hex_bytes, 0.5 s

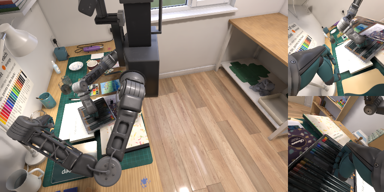R -367 879 620, -1 100 -1, 52 -1 -85, 0, tips 18 35 106, 19 54 108, 6 45 62, -10 42 56. L -491 692 406, 2 100 0, 34 -1 -94, 5, tips 18 -32 106, 18 -62 108, 6 -43 74, -10 -40 66. Base. Camera 1678, -3 75 67, 100 5 0

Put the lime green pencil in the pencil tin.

800800800800800800F058087D68017F18758018007E68608007E3850800800800800800800F1A800800800800800800800800800800800800800800800
